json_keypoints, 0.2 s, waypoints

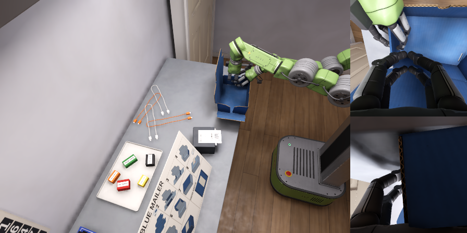R 639 -101 32, 74 7 -67, -3 100 8, 5, tips 19 -10 146, 18 11 145, -18 14 146, -18 -6 146. L 654 -33 124, 4 -22 -98, -10 97 -22, 0, tips 18 5 147, 18 -11 147, -18 -9 147, -18 7 147. Base. Camera 579 966 1036, 27 -55 -79, -94 -32 -9
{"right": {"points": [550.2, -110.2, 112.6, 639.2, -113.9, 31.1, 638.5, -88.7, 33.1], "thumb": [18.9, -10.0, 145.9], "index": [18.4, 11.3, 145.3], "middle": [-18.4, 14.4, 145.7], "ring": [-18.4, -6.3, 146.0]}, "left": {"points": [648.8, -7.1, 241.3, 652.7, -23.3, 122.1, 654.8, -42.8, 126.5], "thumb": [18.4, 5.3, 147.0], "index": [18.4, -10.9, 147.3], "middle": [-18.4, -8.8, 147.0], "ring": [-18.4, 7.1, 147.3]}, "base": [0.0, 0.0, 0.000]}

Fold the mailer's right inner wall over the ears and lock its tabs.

{"right": {"points": [548.9, -110.2, 111.9, 637.7, -111.5, 30.5, 637.1, -91.6, 32.1], "thumb": [18.9, -3.8, 143.2], "index": [18.4, 3.9, 142.6], "middle": [-18.4, 5.6, 142.9], "ring": [-18.4, 3.6, 141.5]}, "left": {"points": [653.0, -31.9, 235.2, 657.2, -54.9, 117.1, 659.0, -74.5, 122.8], "thumb": [18.4, 3.8, 147.0], "index": [18.4, -5.8, 146.3], "middle": [-18.4, -4.5, 146.0], "ring": [-18.4, 3.0, 146.3]}}
